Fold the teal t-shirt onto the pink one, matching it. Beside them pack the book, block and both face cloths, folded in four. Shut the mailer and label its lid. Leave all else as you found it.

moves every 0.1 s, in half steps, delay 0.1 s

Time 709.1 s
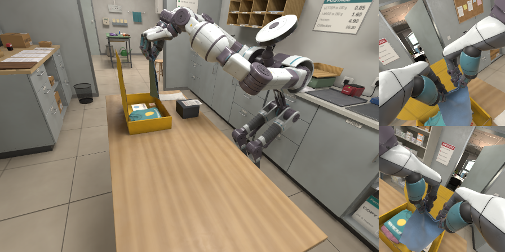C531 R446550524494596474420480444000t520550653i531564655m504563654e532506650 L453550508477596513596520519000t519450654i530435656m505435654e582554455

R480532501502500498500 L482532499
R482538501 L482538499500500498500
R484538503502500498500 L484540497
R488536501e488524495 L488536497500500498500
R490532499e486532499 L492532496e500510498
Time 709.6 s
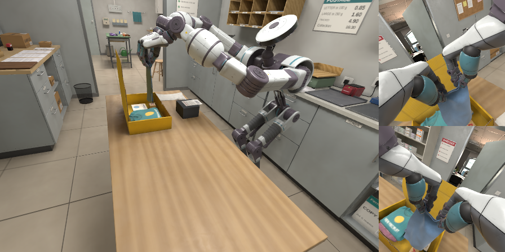C531 R442559524496597476420482443000t520550653i531564655m504563654e530510648 L449559508479597514596519519000t519450654i530435656m505435654e580558457

R492530500e486532503 L494530496
R494524500e486526501 L496524496
R496524500 L498524496
R496522500 L498522496
R494520500 L496522496
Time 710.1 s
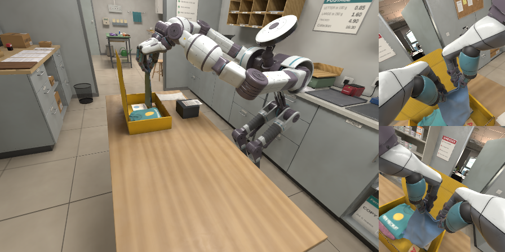C531 R440566523496597476419482443000t520550653i531564655m504563654e526517648 L447566507479597514597518519000t519450654i530435656m505435654e580561456

R494520500 L494520496
R492520500 L492520496
R488520497498500502500 L492520494500500502500
R484518495498500504500 L488520491500500504500
R482518495498500504500 L485518489500498504500
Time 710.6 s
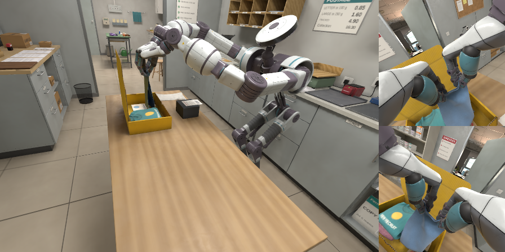C531 R438571522495597475420481444000t520550653i531564655m504563654e525519647 L445571506478597514596519519000t519450654i530435656m505435654e580564456

R480518493498500504500 L481516489500498504500
R478518493498500506500 L479518489498500506500
R478518493498500506500 L479520489498500506500
R478518493496500504500 L481520487500500506500
R478520493496500506500 L481520487500500506500
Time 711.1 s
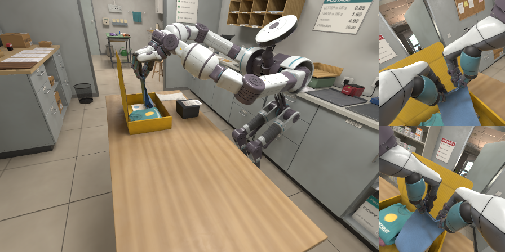C531 R433575520491596473421477444000t520550653i531564655m504563654e524522645 L440575504474596513595523519000t519450654i530435656m505435654e579568458

R478520493495500510500 L481522489497500510500
R480522493493500510500e492526504 L483522489497500512500
R480524495493500510500e488540507 L483524489497500512500e506516492
R476526495493500510500e490534503 L479526489497500512500
R476526493493500510500e492522496 L479526489497500512500
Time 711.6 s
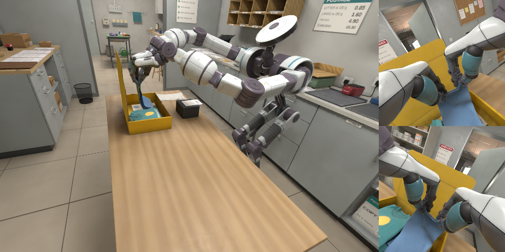C531 R427582518484593468423468445000t520550653i531564655m504563654e521529644 L434582501465593511593533518000t519450654i530435656m505435654e579572457

R478524493493502510500e494518496 L481528487497498510500
R478526493491502510500e494518496 L481526487499498512500
R476526493491500510500e492522494 L479528489499500512500
R478526493493500510500 L481528489497500510500
R486518495 L486518491498500506500
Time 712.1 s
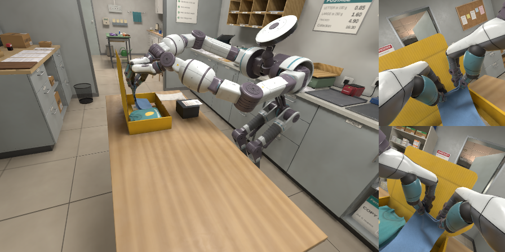C531 R421588515476589462426458448000t520550653i531564655m504563654e519534642 L428588499456589509589542518000t519450654i530435656m505435654e580578457

R494506500
L502498498500500502500
hold
hold
hold
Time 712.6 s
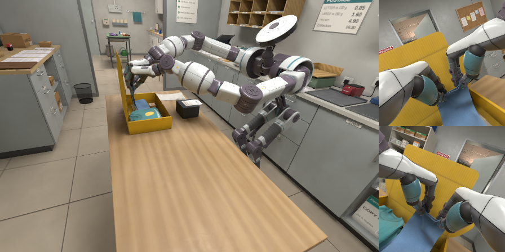C531 R420590515475589461426456448000t520550653i531564655m504563654e519536642 L427590498454589509588544517000t519450654i530435656m505435654e580580458

hold
hold
hold
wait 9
R490520497496500506500 L492520494500500506500
R484540493493500510500 L485540489497500512500
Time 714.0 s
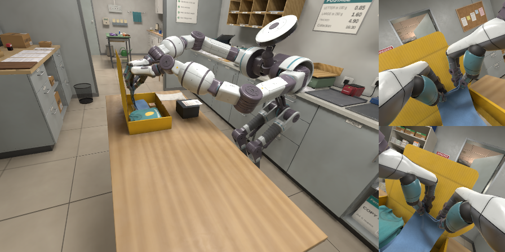C531 R420590515475589461426456448000t520550653i531564655m504563654e519536642 L427590498454589509588544517000t519450654i530435656m505435654e580580458

R486550493493500510500 L487550487497500514500
R494540496491500512500 L497540490497500512500
R512528501 L514528497
R526518507500500500500 L530518504500500500500
R537510510 L542514506502500496500e523512475
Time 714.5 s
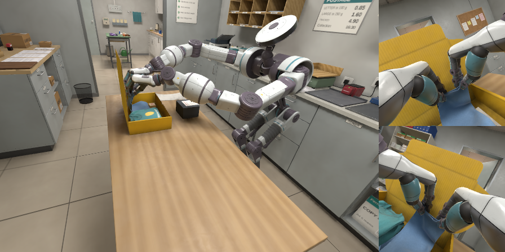C531 R419600513468584456430448451000t520550653i531564655m504563654e516550644 L426600497446584507584552516000t519450654i530435656m505435654e583589456

R545516511502500496500 L546518507e526510471
R541526510504500494500 L542524508500500494500
R535532510504500494500 L538532508500500492500
R531534510504500494500 L534534506502500492500
R529536510504500494500 L530538506502500492500
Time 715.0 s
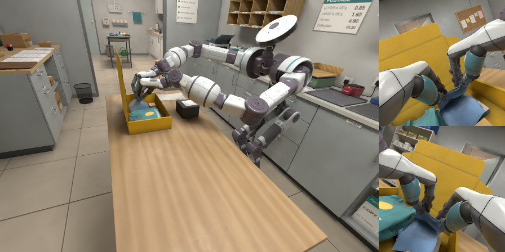C531 R430606515471586459428452450000t520550653i531564655m504563654e517553651 L437606499450586508586548517000t519450654i530435656m505435654e589593450

R524534507502500494500 L524536503
R520536507502500496500 L522536503500500496500
R516536505 L518536503500500496500
R512534505502500498500 L512532503500500496500
R506520504 L506522500e504502496
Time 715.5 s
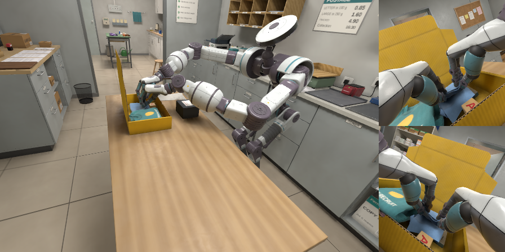C531 R436616517474588461427455449000t520550653i531564655m504563654e517557654 L443616501453588508588545517000t519450654i530435656m505435654e593599448

R502506502
L502498498
hold
hold
R502502504502500496500 L504500496502500496500
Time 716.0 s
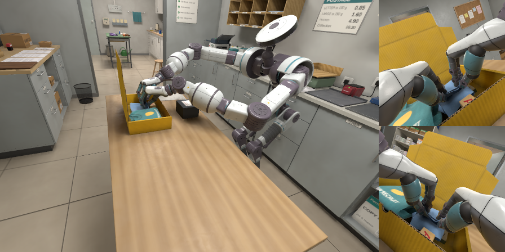C531 R436617517474588461427456449000t520550653i531564655m504563654e517558654 L443617501454588508588544517000t519450654i530435656m505435654e593599448

R504500508506500492500 L508500496503500490500t507460480
R504496508509500488500t505529487i497480490m503492495e501456486 L508496496503500484500t506469486i498522490m502508495
R502494508511500485500t503514495i498491496m502497498e501450480 L508494496503500480500t503485494i499511495m501504498
R500492506513500483500t501499500i498503499m501504500e502444472 L504492496505500478500t501501499i498499499m501497500e492478504
R498492506515500483500t501499500i497501499m501501500e502446468 L502492498505500478500t501499500i497501499m500500501e479470509
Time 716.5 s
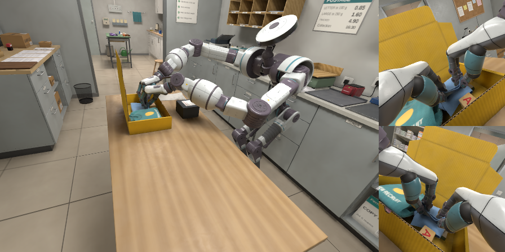C531 R438617518482592465423465446000t520551653i533565656m505565654e518550651 L445617501463592511592535518000t521450654i533434656m506435654e592595448

R500492504515500483500t501496500i498502498m501504500e502458470 L502492496503500478500t501503500i498499499m500496501e477464511
R500488502513500483500t501499500i499500499m500502500 L502488498503500478500i499500498m500498500e479464513
R504490502511500487500t500496499i499503499m500504500 L504492500503500484500t500505499i499496498m500495500
R504492502507500490500t500498499m500502500 L504494502503500490500t500502499i500499499m500499500
R504494502504500494500t500495500i500505500m500505500 L504494502502500492500t500503500i500496500m500497500
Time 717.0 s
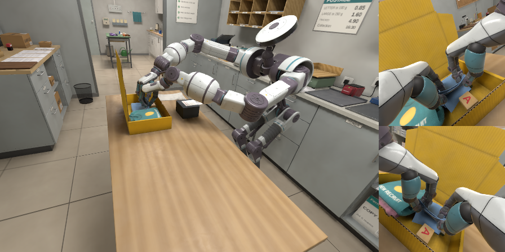C531 R439615520497597477419484443004t521546653i529570654m506570654e518541645 L447615501481597514597517519004t521455653i529430653m506430655e587588451

R504496502504500494500t500498501i501502501m500503500 L504494500500500492500t500502500i501497501m500497500
R504494500504500494500t500495501i501504501m500505500 L504494502500500492500t500505501i501494501m500494500
R504492500504500494500t500498500i500502500m500502500 L504494502500500494500t500502500i500498501m500498500
R504492502504500494500t500495500i500505500m500504500 L504492500502500494500t500504500i500496500m500496500
R504490502504500494500t500499500i500501500m500501500 L506490500502500494500t500501500i500499500m500499500
